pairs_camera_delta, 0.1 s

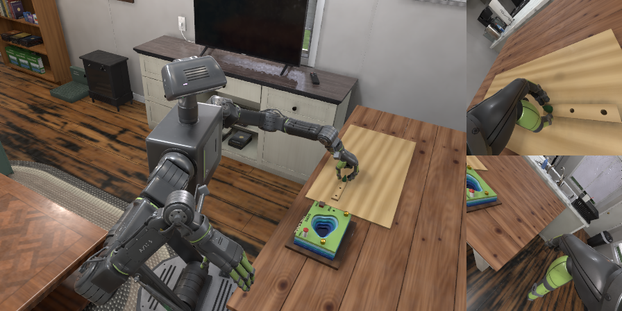R -17 285 878, -3 81 58, 96 18 -20, 96, tips 15 -12 123, 21 106 124, 4 106 125, -13 107 122, -28 104 102. L 472 90 1518, -3 81 58, -100 -2 -1, 26, tips 15 -26 124, 24 -67 125, 6 -67 125, -10 -40 66, -21 -40 60. Base. Camera 1829, 2 -81 -58

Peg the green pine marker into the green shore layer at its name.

R: position x=+0 y=+0 z=+0 | L: position x=+0 y=+1 z=+2 rotation rx=+0.0 ry=+0.0 rz=-0.1 thumb thumb_x=+0 thumb_y=+1 thumb_z=+0 index index_x=+0 index_y=+1 index_z=+0 middle middle_x=+0 middle_y=+0 middle_z=+0 ring ring_x=-1 ring_y=+0 ring_z=+0 little little_x=+0 little_y=+0 little_z=+0
